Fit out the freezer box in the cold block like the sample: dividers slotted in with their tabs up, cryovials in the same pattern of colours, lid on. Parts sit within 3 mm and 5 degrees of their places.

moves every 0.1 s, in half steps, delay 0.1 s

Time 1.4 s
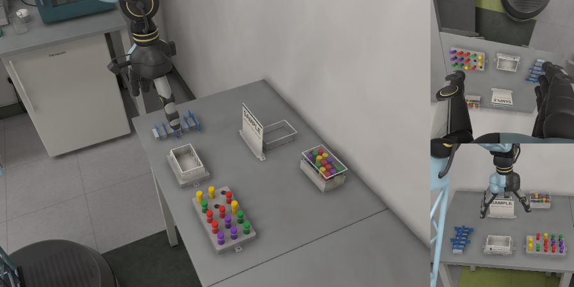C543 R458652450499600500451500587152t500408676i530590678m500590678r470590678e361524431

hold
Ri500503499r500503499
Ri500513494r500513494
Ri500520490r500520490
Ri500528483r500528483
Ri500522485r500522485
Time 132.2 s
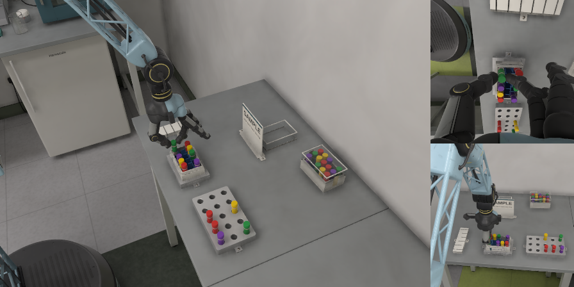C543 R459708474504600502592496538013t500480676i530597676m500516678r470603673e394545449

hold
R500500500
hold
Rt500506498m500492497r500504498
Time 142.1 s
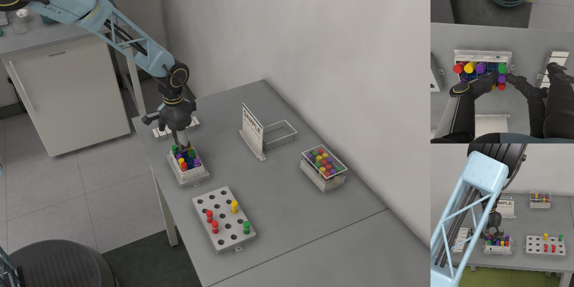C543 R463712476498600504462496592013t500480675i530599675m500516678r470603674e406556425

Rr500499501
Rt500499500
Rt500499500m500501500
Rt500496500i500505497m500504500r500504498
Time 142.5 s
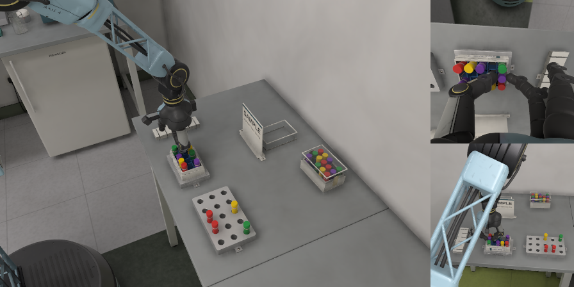C543 R463712476498600504462496592017t500478676i530599675m500518678r470601675e406556425

Rt500496500m500505500
Rt500497500i500509495r500509494
Rt500499500i500514491m500502500r500511492
Ri500513491r500515489
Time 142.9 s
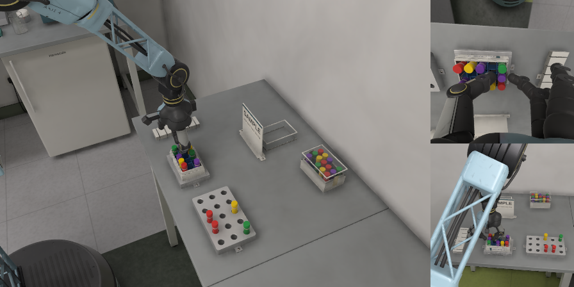C543 R463712476498600504462496592024t500475676i530607671m500522678r470607671e406556425

Ri500510492
Ri500509492r500510492
Ri500508493
hold
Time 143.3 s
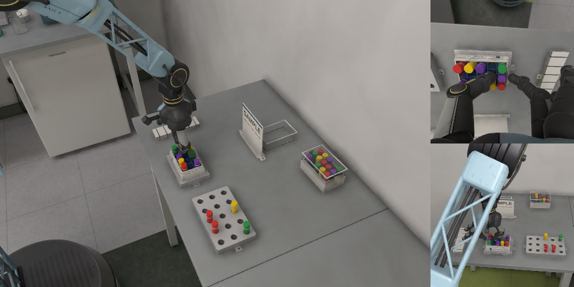C543 R463712476498600504462496592025t500475676i530620661m500523678r470622660e406556425

R500496500r500502498
R500480500
R501464496i500501499
R509460475500508500500r500503497
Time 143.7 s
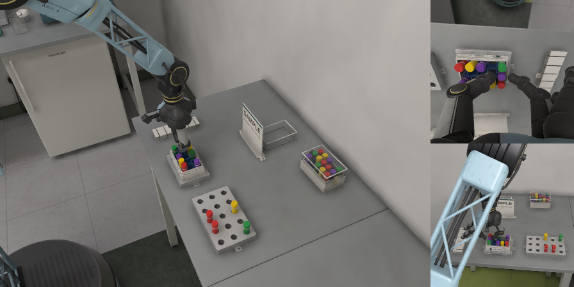C543 R463710476498600504462495592025t500475676i530624657m500523678r470622659e406556425

R519470445500518500500
R529484415500528500500
R537494398500534500500
R540498392500538500500
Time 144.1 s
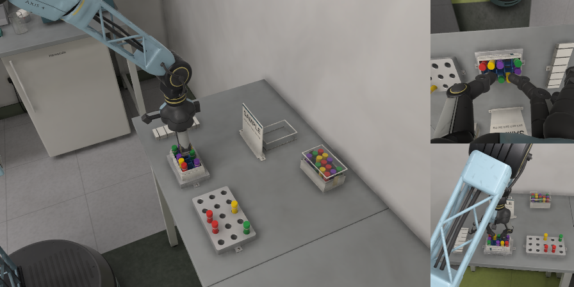C543 R468704463499600504476496597025t500475676i530624657m500523678r470622659e401552420

R540502390500538500500
R538500390500538500500
R538500392500536498500
R536500392500536498500
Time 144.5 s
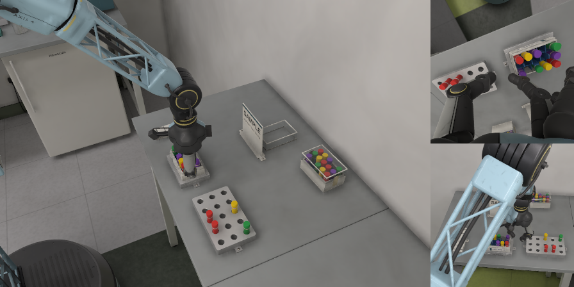C543 R476704440500600505503495600025t500475676i530624657m500523678r470622659e400553411

R536502392500536500500
R537502394500536500500e502520455
R534508403500534500500
R525518428500524498500
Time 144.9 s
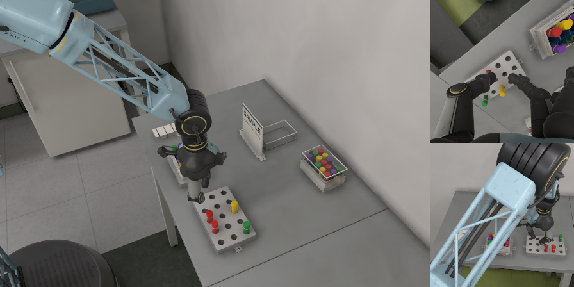C543 R484705418501600505529495596025t500475676i530624657m500523678r470622659e400556402

R515528460500514498500
R506522485
R501508496498502500500
hold
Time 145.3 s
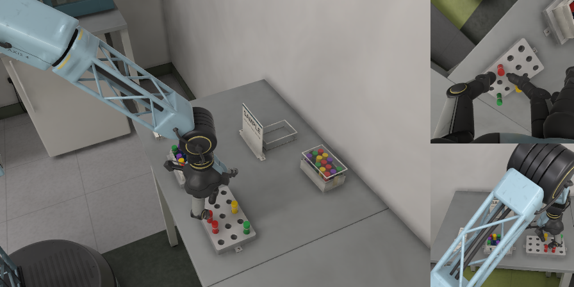C543 R487709410502600505538494592025t500475676i530624657m500523678r470622659e402561397

hold
R498514500
R498526500
R500532500
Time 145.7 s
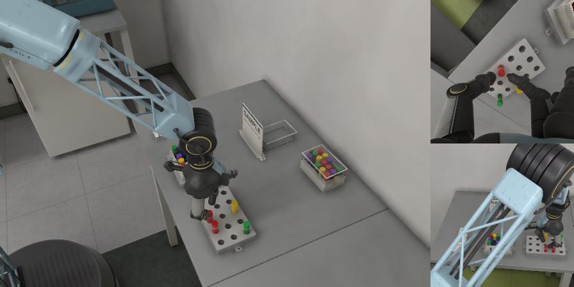C543 R486711410502600505538495592025t500475676i530624657m500523678r470622659e403561398

R502528500
R500516500
hold
hold
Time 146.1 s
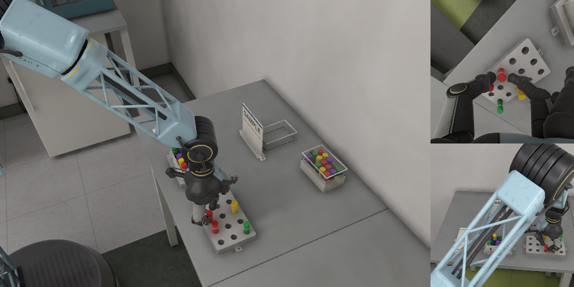C543 R487715410502600505538495592025t500475676i530624657m500523678r470622659e405564398

Rt500501500m500498500r500502498
Rt500505500m500494500
hold
Rm500494499r500503497
Rt500504500m500494499
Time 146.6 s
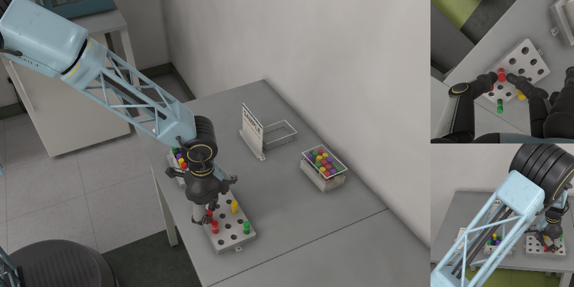C543 R487715410502600505538495592016t500478676i530624657m500518678r470621660e405564398

Rt500501500m500497499
Rt500504498i500497503m500493497r500501499
Rt500507497i500494505m500489495r500497502
R500498500i500493506m500488495r500493505
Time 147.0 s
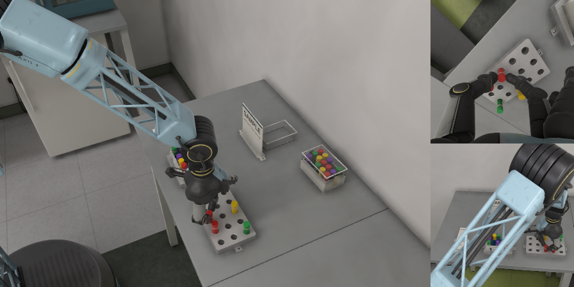C543 R487715410502600505538495592014t500479676i530623658m500516678r470620661e405564398

R500488500t500507497i500492506m500489496r500493505
R500470500i500492506r500496503
R500446500i500492506r500499500
R499426504500498500500t500507498i500492505r500501499
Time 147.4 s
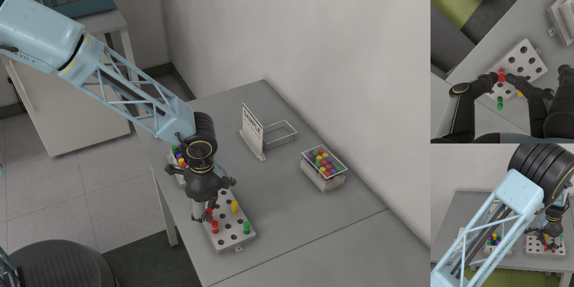C543 R487711410502600505538495592013t500480675i530614665m500516678r470607671e404562398

R494414519500492500500i500492505r500501499
R487418538500484500500i500492505
R480446563500474500500i500492505
R472476582500468502500i500492504
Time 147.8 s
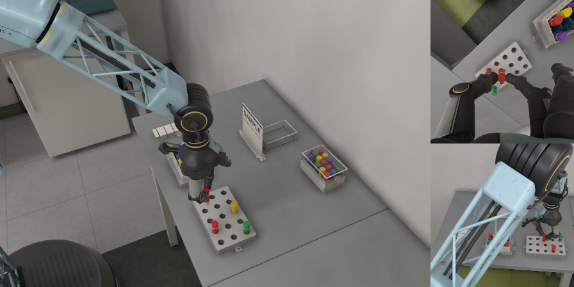C543 R485695415502600505530495595013t500480675i530604672m500516678r470603673e396553400

R470496593500464502500i500493503
R470500593500464500500
R470500593500462500500i500497502
R468500593500462500500
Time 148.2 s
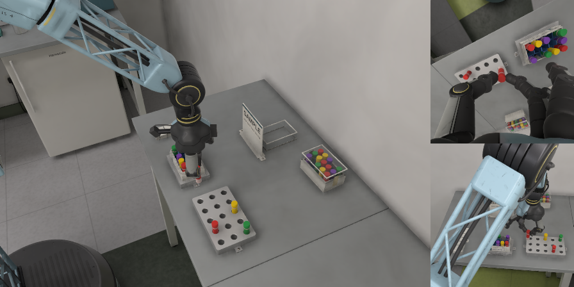C543 R478693434501600505505495600013t500480675i530596675m500516678r470603673e395549406

R470500593502462500500
R468500593502464502500e507500519
R470500591500464502500e509502521
R473504584500466500500
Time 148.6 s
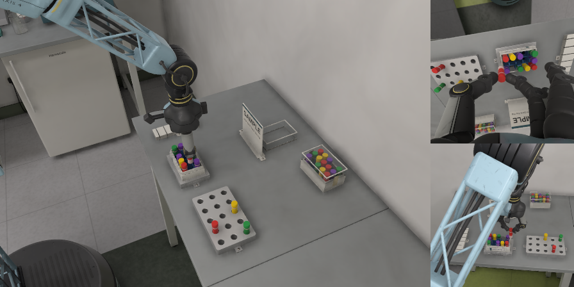C543 R472693454499600505478495597013t500480675i530595677m500516678r470603673e395548412

R478510563500474500500
R485514542502484500500
R494512519
hold
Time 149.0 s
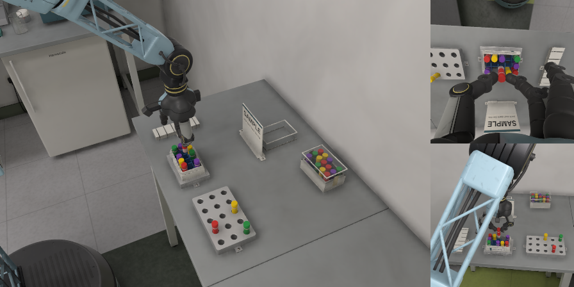C543 R468696466498600505462495592013t500480675i530595677m500516678r470603673e398549416

R500500500
hold
hold
R498502500496500499500
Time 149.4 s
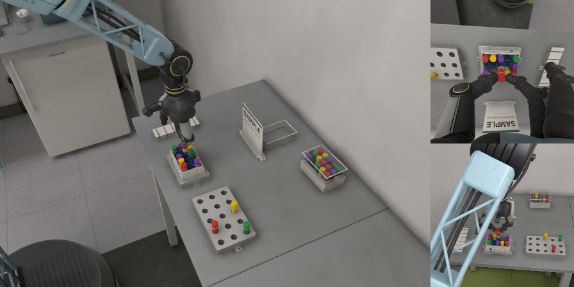C543 R468696466498600505462495592013t500480675i530595677m500516678r470603673e398549416

R498508502492500497500
R499522504
R498536500
R499548496
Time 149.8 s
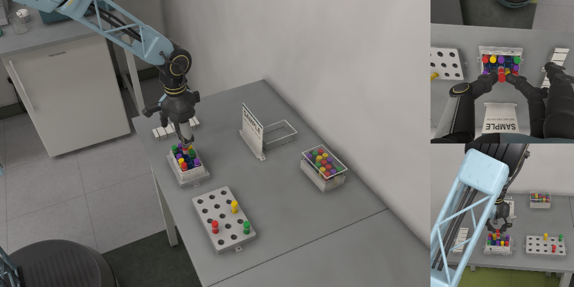C543 R468699466499600501462499592013t500480675i530595677m500516678r470603673e399549420

R500550500
R500546502
R500534500
R498518500
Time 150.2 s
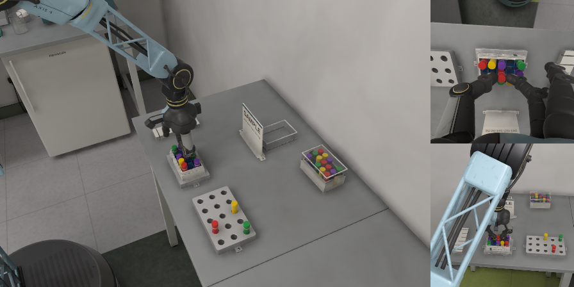C543 R468709466499600501462498592013t500480675i530595677m500516678r470603673e404554421

R500506500498500500500
R500500500
hold
Rt500505498m500492497r500504498
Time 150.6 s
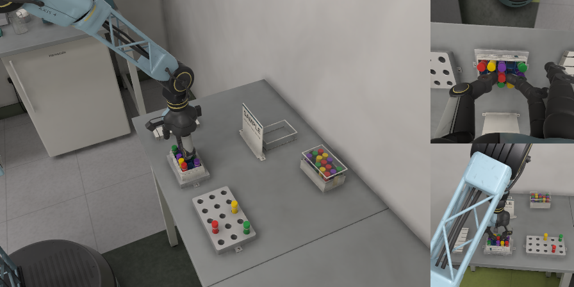C543 R468711466499600501462499592013t500480675i530595677m500516678r470603673e405556422

Rt500502499m500497499r500501499
Rt500499500m500501500r500499500
Rr500499501
Rt500499500m500501500r500496502
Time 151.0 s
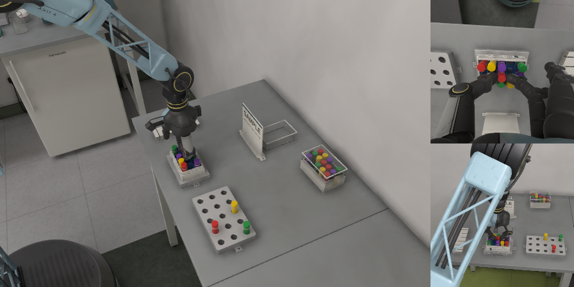C543 R468711466499600501462499592016t500478675i530595677m500518678r470603673e405556422

Rt500499500
Rt500497500i500504498m500503500r500501500
Rt500497500r500502499
Ri500508496m500503500r500506497
Rt500499500i500516490m500502500r500514490
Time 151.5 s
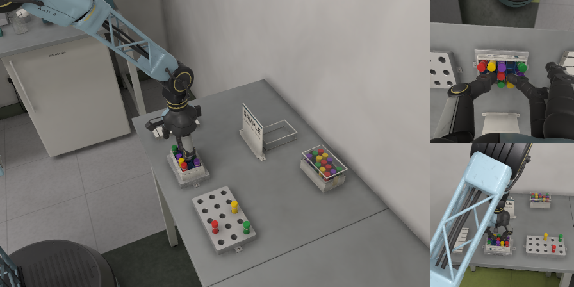C543 R468711466499600501462499592020t500476676i530597675m500520678r470602674e405556422

Ri500516490r500517488
Ri500516489m500501500r500514489
Ri500513490r500510492
Ri500509493r500505495
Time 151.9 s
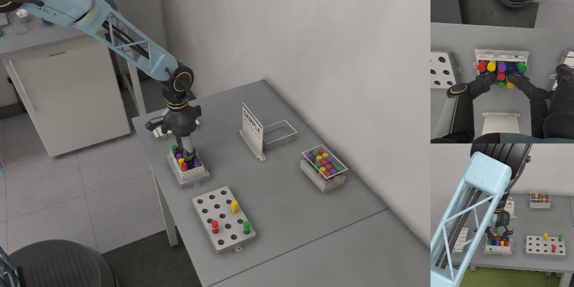C543 R468711466499600501462499592023t500475676i530615665m500522678r470619662e405556422

Ri500506495r500505496
R500496500r500505496
R500480500
R503464496r500503497
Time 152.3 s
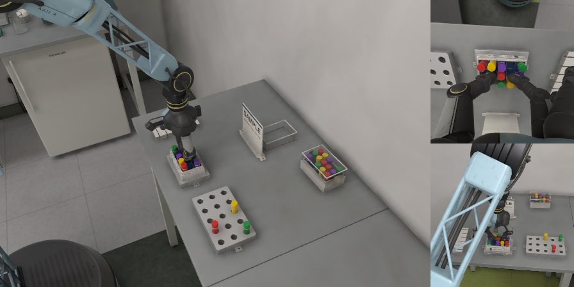C543 R468710466499600501462499592023t500475676i530624658m500522678r470622660e405556422

R515464474502508500500
R532476449502516500500
R549490425502524500500
R559496414502530500500
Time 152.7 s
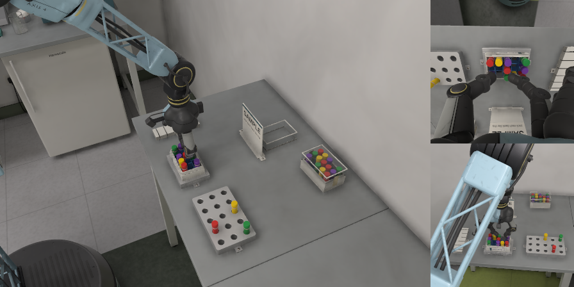C543 R471704461500600501467499594024t500475676i530624657m500522678r470624657e402553418

R560500407502532500500
R562502405502532500500e514526456
R562500405500532500500e514528456
R562500405500532500500e515530462
